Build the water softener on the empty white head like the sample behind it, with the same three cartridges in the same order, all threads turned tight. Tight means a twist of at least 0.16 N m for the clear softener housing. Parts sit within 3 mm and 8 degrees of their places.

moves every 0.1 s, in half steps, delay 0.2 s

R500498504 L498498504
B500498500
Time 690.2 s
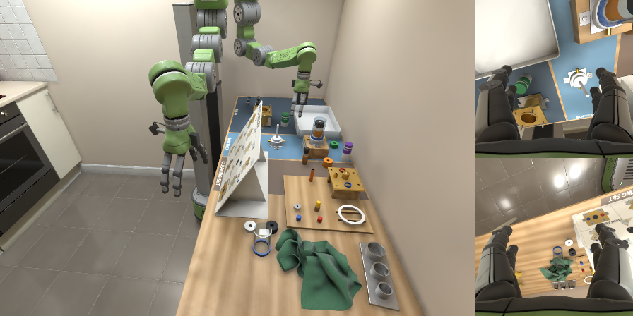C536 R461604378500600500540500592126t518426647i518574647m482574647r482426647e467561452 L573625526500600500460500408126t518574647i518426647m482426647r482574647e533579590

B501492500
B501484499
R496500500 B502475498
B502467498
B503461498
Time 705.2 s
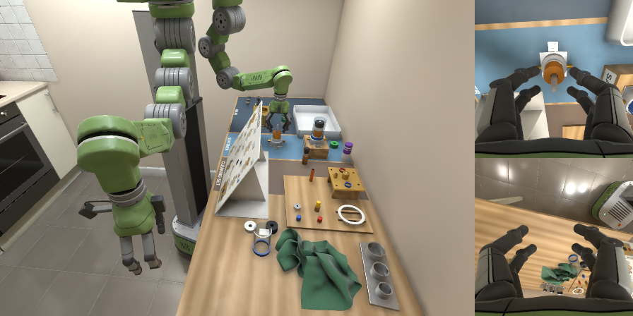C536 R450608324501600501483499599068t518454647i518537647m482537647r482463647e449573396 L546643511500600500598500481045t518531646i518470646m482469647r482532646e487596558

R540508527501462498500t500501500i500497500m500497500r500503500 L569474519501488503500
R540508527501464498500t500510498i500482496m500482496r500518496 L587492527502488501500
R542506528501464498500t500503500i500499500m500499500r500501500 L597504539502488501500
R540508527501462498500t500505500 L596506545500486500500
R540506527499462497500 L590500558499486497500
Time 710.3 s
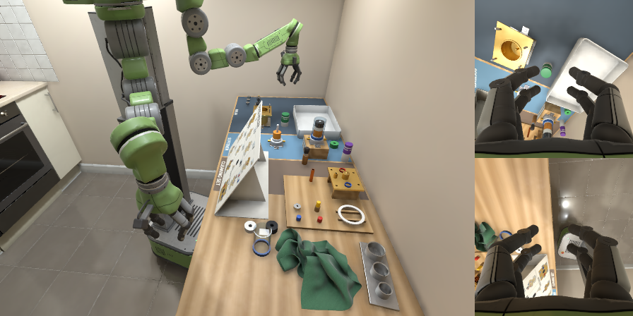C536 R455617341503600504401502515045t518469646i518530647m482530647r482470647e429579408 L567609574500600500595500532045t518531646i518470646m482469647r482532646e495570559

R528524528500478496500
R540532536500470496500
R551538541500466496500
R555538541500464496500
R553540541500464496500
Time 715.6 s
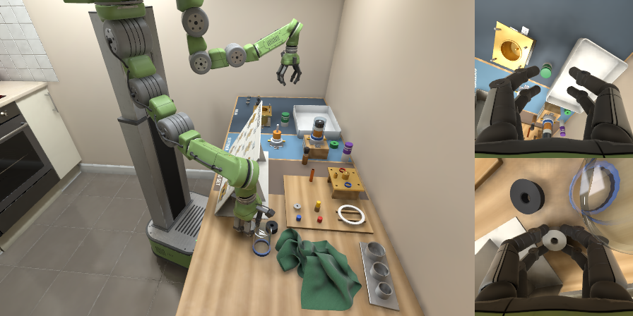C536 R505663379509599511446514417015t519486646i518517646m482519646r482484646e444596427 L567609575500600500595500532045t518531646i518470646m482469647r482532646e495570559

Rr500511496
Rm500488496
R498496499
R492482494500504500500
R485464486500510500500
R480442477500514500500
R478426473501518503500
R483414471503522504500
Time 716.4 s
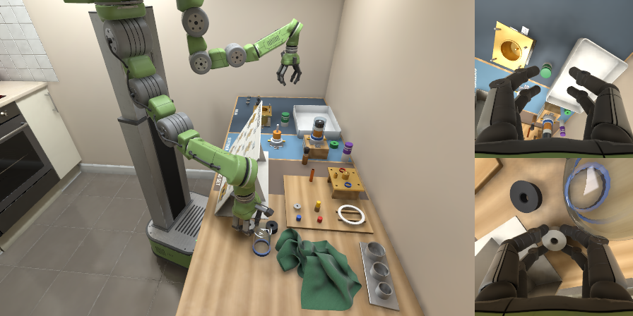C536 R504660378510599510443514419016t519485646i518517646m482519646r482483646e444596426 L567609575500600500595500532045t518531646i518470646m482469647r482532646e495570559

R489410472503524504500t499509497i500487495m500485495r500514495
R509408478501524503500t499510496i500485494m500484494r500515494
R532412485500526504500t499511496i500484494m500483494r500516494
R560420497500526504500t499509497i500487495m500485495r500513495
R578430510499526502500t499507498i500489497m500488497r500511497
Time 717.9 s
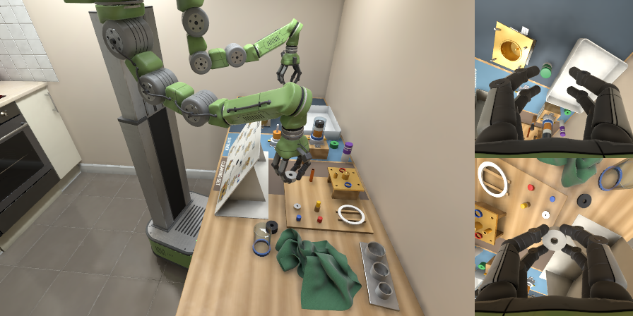C536 R539622397509600503406510468016t519485646i518517647m482519647r482483646e467579431 L567609575500600500595500532045t518531646i518470646m482469647r482532646e495570559

R516508609500518500500
R513508612500518500500
R509508610500518500500
R508508612501516498500
R507508611501516498500
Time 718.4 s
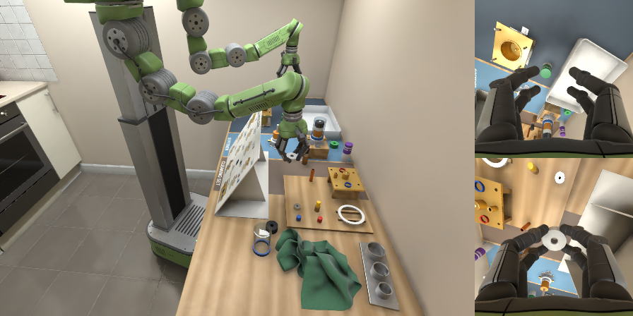C536 R545624426510599500402510484016t519485646i518517647m482519647r482483646e467585445 L567609575500600500595500532045t518531646i518470646m482469647r482532646e495570559

R504510612500516500500
R502510611500518500500
R502508611501518498500
R500510610501516498500
R500510610501516498500
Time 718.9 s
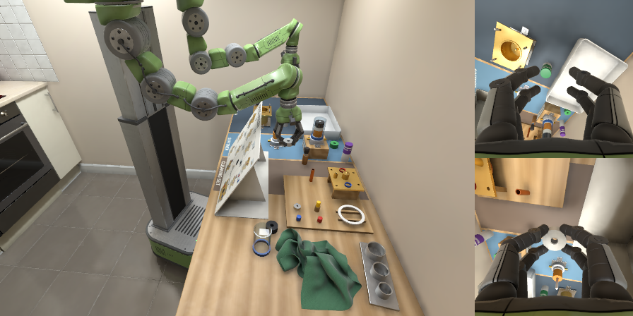C536 R547627456510599498401510500016t519485646i518517647m482519647r482483646e467588459 L567609575500600500595500532045t518531646i518470646m482469647r482532646e495570559

R498510611501516498500
R495510612503518499500i501488495m501486495r501512496
R493510611503518499500t499507498i501489495m501487495r501511496
R491510605501516498500i501488495m501486495r501512496
R492508595501514498500i501489496m501488496r501511496
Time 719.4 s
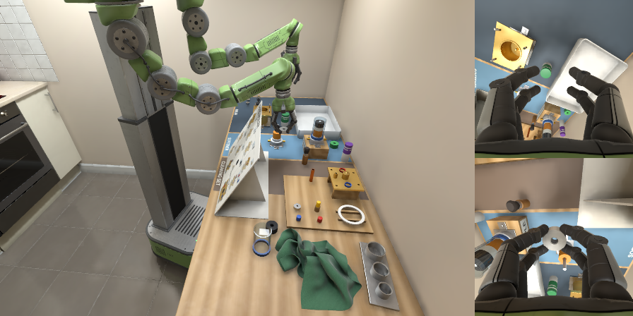C536 R548630485511599496402511515016t519485646i518517647m482519647r482483646e468588472 L567609575500600500595500532045t518531646i518470646m482469647r482532646e495570559

R492506581501512498500
R494504564501510498500t499508497i501489496m501487495r501513495
R493504546500506500500i501490496m501488496r501512496
R495502524
hold
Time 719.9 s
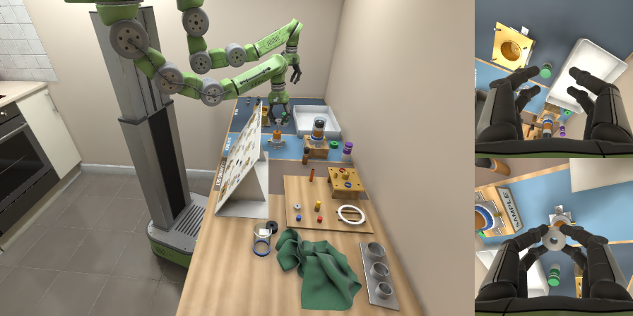C536 R546633509511599494404512527016t519485647i518517646m482519646r482483646e469585483 L567609575500600500595500532045t518531646i518470646m482469647r482532646e495570559

hold
R497496496501502498500
hold
hold
R496506498
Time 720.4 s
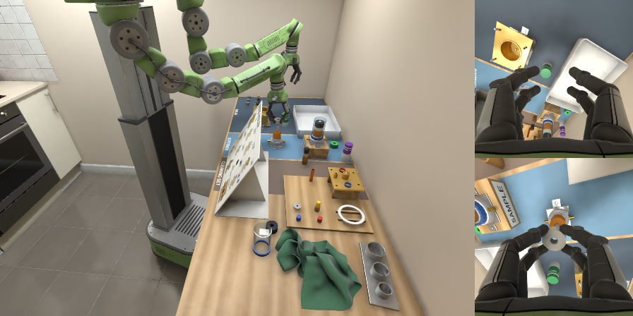C536 R546633512511599494405512529016t519485647i518517646m482519646r482483646e469585485 L567609575500600500595500532045t518531646i518470646m482469647r482532646e495570559

R496516498
R497520496
R497520496
R496526498
R496532498
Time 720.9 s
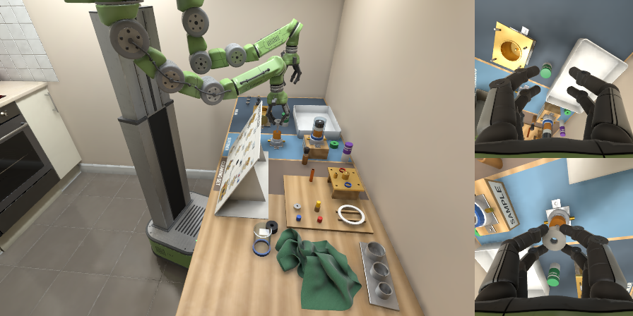C536 R546636512511599494405512529016t519485647i518517646m482519646r482483646e469586485 L567609575500600500595500532045t518531646i518470646m482469647r482532646e495570559

R496536498
R496536498
R498530499
R498520499
hold
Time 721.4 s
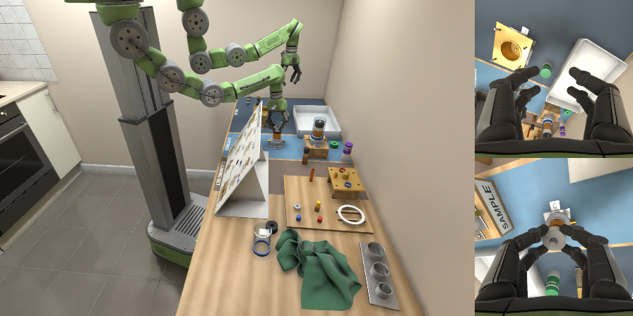C536 R546644511511599494405512529016t519485647i518517646m482519646r482483646e468587484 L567609575500600500595500532045t518531646i518470646m482469647r482532646e495570559

Ri501488496m501487495r501512495
Rt499509497i501487496m501485495r501514495
Rt499510497i501485495m501484494r501516494
R498498499t499511496i501485494m501483493r501516493
Ri501485494m501483494r501516494
Ri501485494m501483494r501516494
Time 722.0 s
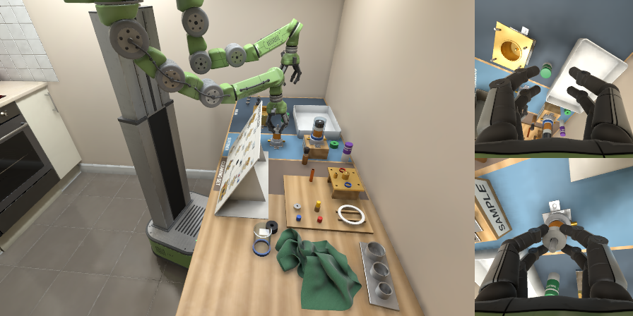C536 R546647511511599494405512529015t519485647i518517646m482519646r482483646e468588484 L567609575500600500595500532045t518531646i518470646m482469647r482532646e495570559

Rt499510496i501484494m501483494r501516494
Ri501484494m501483494r501516494
Ri501484494m501483494r501516494
Ri501484494m501483494r501516494
Ri501484494m501483494r501516494
Ri501485494m501484494r501515494
R496500498t500505499i501493498m501492498r501507498
R496502498t500499500i500500501m500500501r500500501
R496504500i500501500m500501500r500499500
R496504500500498500500t500498500i500501500m500501500r500499500
Rt500498499i500502499m500502499r500498499
R496500498t500497500i500503500m500503500r500497500
R496490498502500501500t499489500i500510500m500510500r500490500
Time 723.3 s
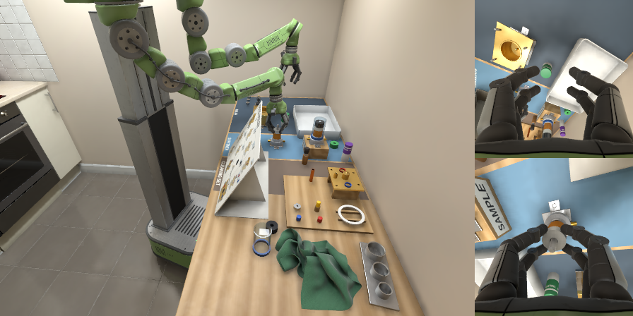C536 R546647512511599494405512528020t519483647i518519647m482521647r482481647e468588484 L567609575500600500595500532045t518531646i518470646m482469647r482532646e495570559

R497476501501500503500t499483500i500514500m500513500r500485500
R497458501502498505500t499488500i500510500m500509500r500490500
R502442501503496508500t500495500i500504500m500503500r500496500
R505428498504494509500t500501500m500499500
R510418498505492512500
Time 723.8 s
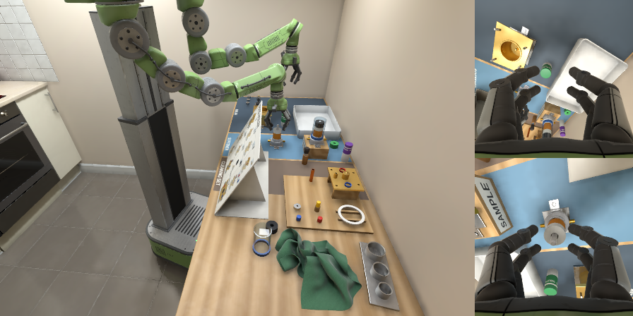C536 R546641512508600496404509527048t518468647i518531647m482533647r482468647e469586485 L567609575500600500595500532045t518531646i518470646m482469647r482532646e495570559

R510424498506494510500
R505444498503496508500
R501468498502498505500
R498484499
hold
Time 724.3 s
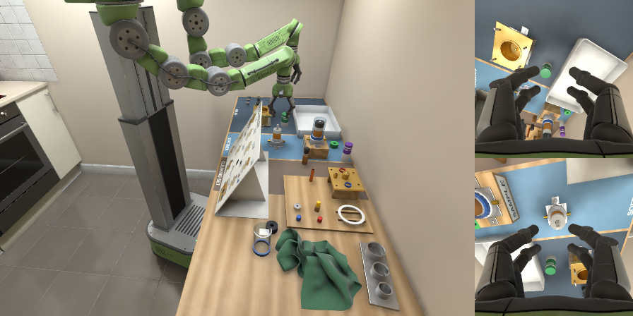C536 R549624512501600500403501523046t518469647i518531647m482531647r482469647e476576485 L567609575500600500595500532045t518531646i518470646m482469647r482532646e495570559

hold
hold
B501498501
B503493503
B506485505
B509476508
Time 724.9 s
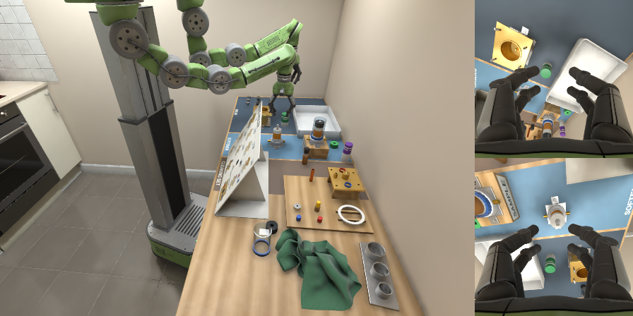C536 R549624512500600500403500522046t518469647i518531647m482531647r482469647e477574485 L567609575500600500595500532045t518531646i518470646m482469647r482532646e495570559

B512468511
B515462513
B518456515
B520450517
B522445520
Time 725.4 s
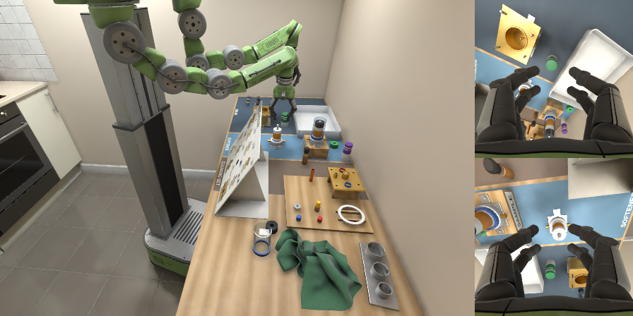C536 R548624500500600500402500519046t518469647i518531647m482531647r482469647e477575472 L564609564500600500594500535045t518531646i518470646m482469647r482532646e492570547

B524440522
B526437523
B527434523
B528433523
B528431524
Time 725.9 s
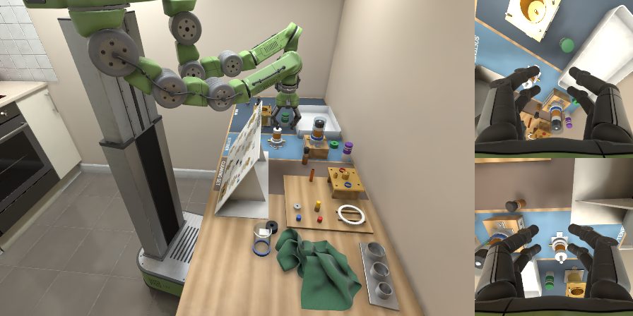C536 R548624478500600500401500511046t518469647i518531647m482531647r482469647e479574446 L559609543500600499591500542045t518531646i518470646m482469647r482532646e489570522

B528432524
B528433524
B527434523
B526436523
B524441521
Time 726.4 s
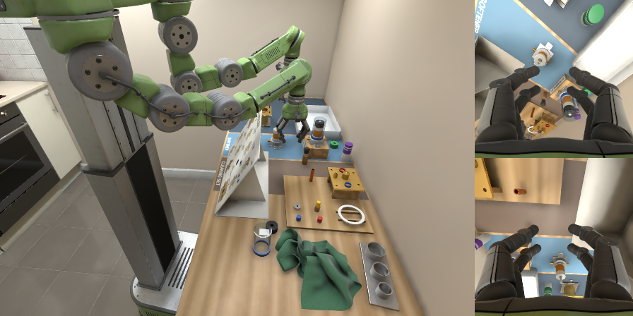C536 R550624451500600500400500503046t518469647i518531647m482531647r482469647e485574414 L555609517500600500587500550045t518531646i518470646m482469647r482532646e488570490

B522445519
B520450517
B518456516
B515463514
B512469511
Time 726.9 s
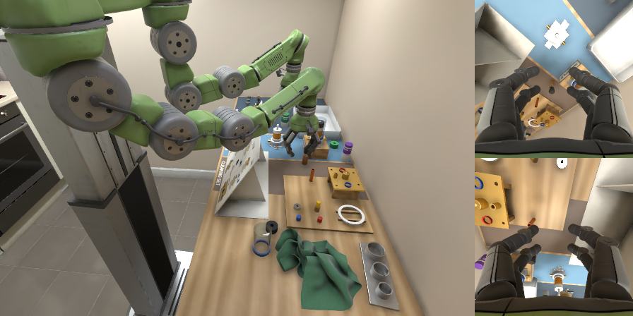C536 R553624429500600500400500496046t518469647i518531647m482531647r482469647e491574387 L554609495500600500583500556045t518531646i518470646m482469647r482532646e488570463

B509477508
B506485505
B503492503
hold
hold
